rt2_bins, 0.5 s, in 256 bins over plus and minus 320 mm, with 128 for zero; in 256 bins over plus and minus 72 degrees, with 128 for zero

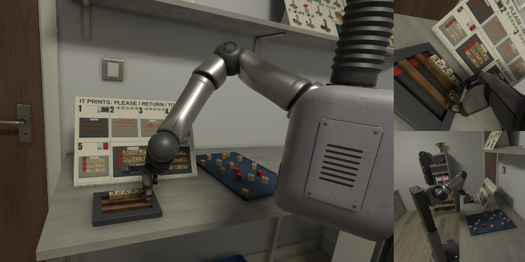R 472 -40 36, 2 -2 -100, 77 -64 2, 16, tips 13 20 104, 13 61 105, 5 37 54, -8 35 48. Base. Camera 74 439 379, 46 -86 -23, -86 -49 10

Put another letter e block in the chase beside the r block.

0 117 94 139 124 133 128 207 128 128 128 128 127 128 128 128 131 128 128 131 128 128 128
